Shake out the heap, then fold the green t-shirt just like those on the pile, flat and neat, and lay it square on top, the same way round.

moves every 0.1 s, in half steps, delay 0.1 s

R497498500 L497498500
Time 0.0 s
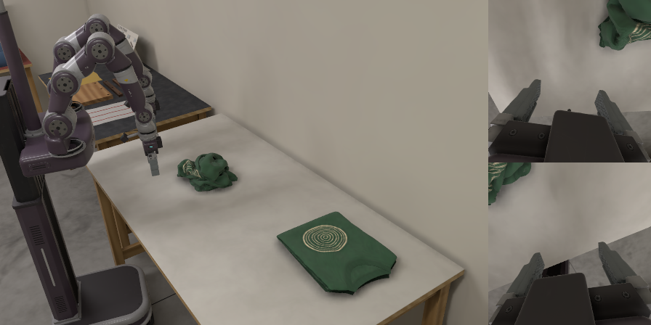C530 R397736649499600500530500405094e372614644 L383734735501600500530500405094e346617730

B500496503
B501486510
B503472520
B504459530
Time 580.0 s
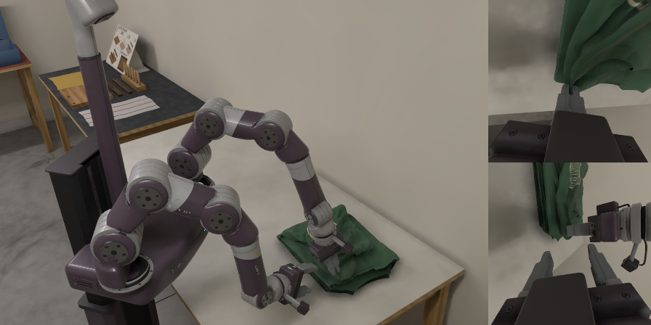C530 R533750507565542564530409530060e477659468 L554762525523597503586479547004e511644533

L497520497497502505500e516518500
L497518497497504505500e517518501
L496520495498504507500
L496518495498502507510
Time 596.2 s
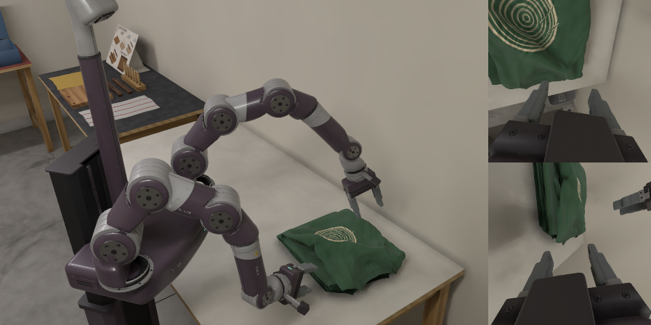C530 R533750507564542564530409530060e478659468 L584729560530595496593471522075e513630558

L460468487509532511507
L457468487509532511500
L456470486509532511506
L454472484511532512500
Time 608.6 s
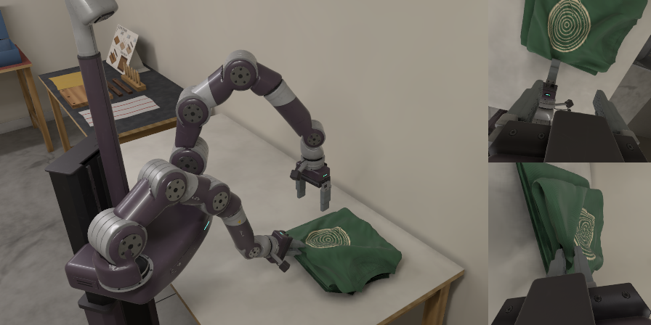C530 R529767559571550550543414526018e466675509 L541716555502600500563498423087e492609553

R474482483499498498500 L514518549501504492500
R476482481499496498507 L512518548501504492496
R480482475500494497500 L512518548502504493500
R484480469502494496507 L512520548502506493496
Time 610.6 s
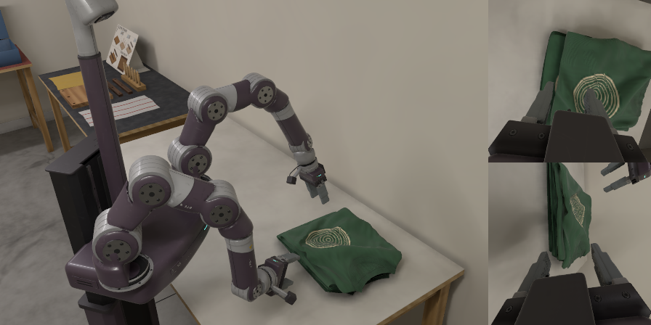C530 R521752518555543572529410532070e476660474 L553747603530595499547484413054e501636583

L497498500
hold
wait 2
R500498500
L499496496
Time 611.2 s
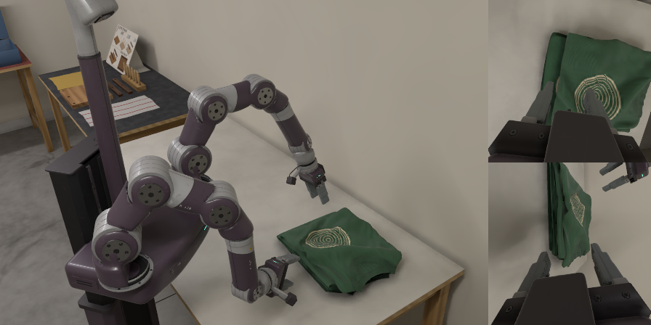C530 R521752518555543572529410532070e476660474 L553748603531595499547484413054e501636583

hold
R499500498
L497498500
R499498498
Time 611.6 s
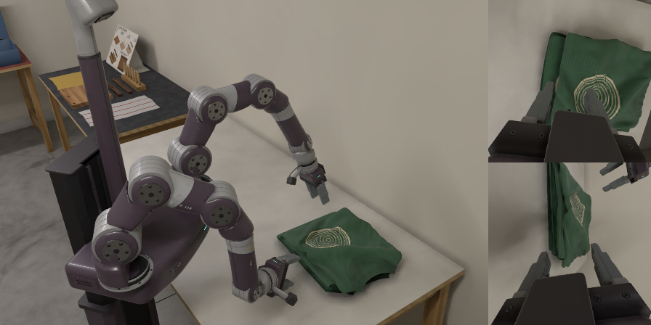C530 R521753518555543572529410532070e476660474 L553747602531595499547484413054e501636583

L503506503498500501500
L515518508494502502500
L525526513491502502500
L526530515491502502500
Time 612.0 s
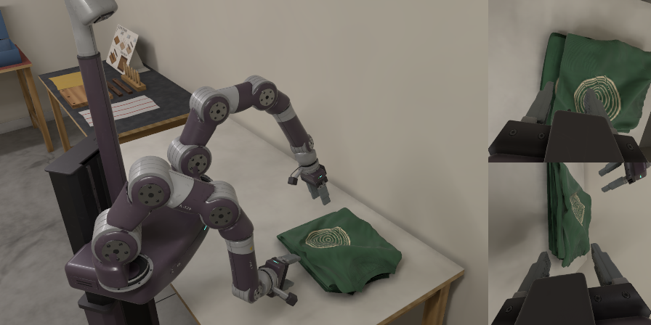C530 R521752518555543572529410532070e476660474 L556750604529596496546482413054e504641586

L523530514491502502500
L523528514491502502500
L526526515491502502500
L526528515491502502500
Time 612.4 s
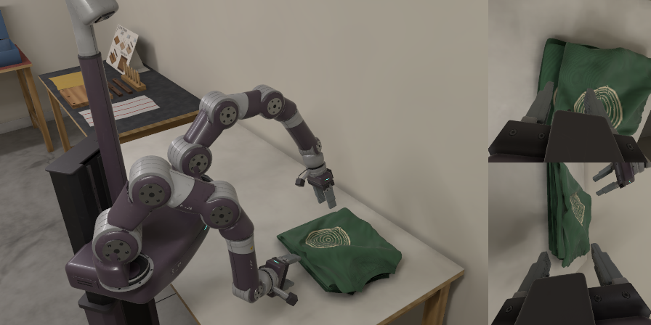C530 R521752518555543571529410532070e476660474 L563758608526596488545477414054e509651590

L520528511494502502500
L511524504
L504520499
L503520497
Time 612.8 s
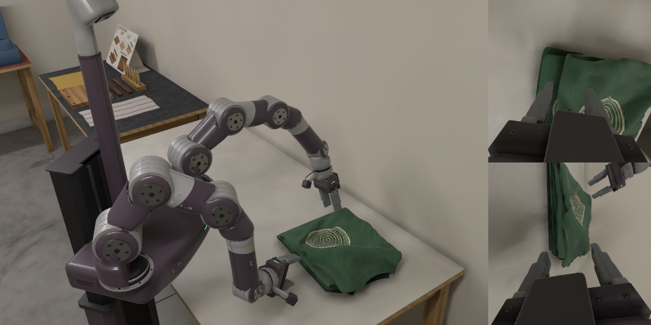C530 R521752518555543571529410532070e476660474 L566764609524596485545475414054e511659592

L503522497
L502522499
L503522500
L503522500
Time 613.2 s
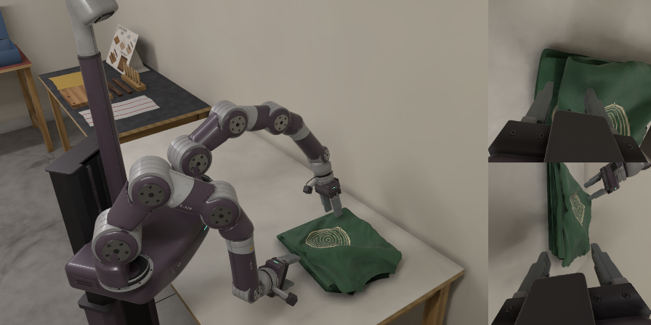C530 R521752518555543572529410532070e476660474 L567769609525596485545475414054e512664592

L502516499
hold
L499498498
hold
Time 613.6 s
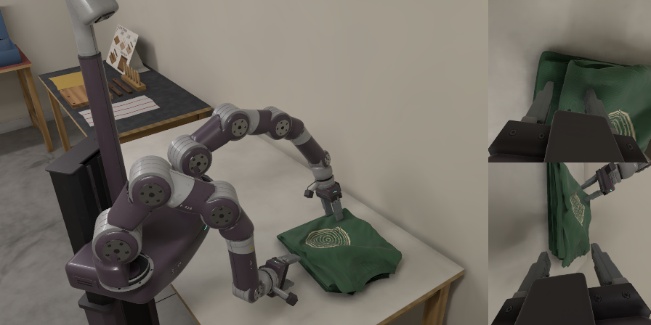C530 R521752518555543572529410532070e476660474 L568772609525596485545475414054e513667593

hold
hold
hold
L497496500
hold
L497498500
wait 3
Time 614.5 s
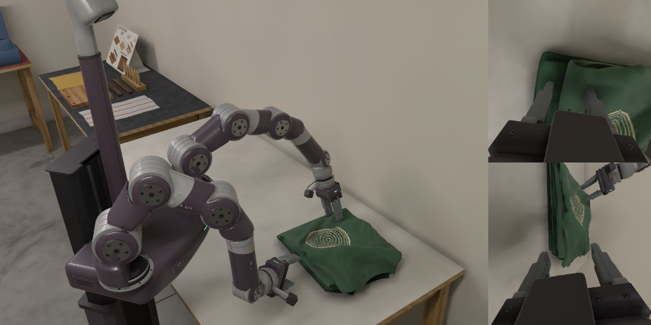C530 R521752518555543572529410532070e476660474 L568772609525596485545475414054e513667593

L497498503500500500492
L494498505
L494498505500500500492
L494498505500500500492
L494500505500500500492
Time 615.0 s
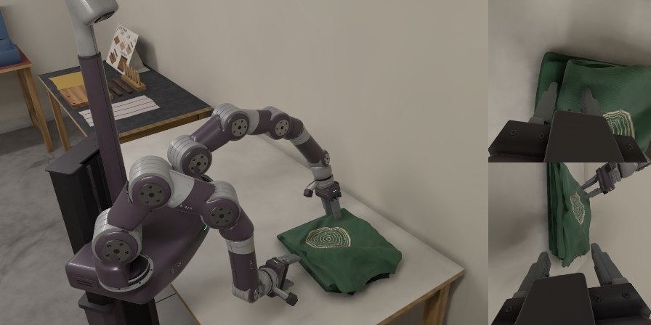C530 R521752518555543572529410532070e476660474 L567772611525596485545475414038e512667594

L493500504500500500492
L493500504500500500492
L492500507500500500492
L492500507502500499492
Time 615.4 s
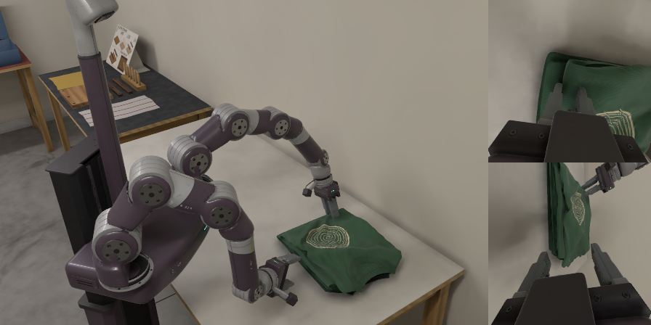C530 R521752518555543572529410532070e476660474 L566773612524596484545475414022e512668594

L494500505502500499492
L494498502500500500492
L497498500500500500494
L497498500500500500496
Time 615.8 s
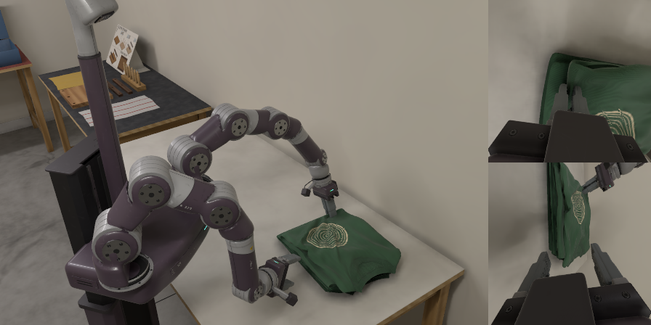C530 R521752518555543572529410532070e476660474 L565773613525596485545475414007e511668595

L499498498500500500497
hold
L497498497500500500497
hold
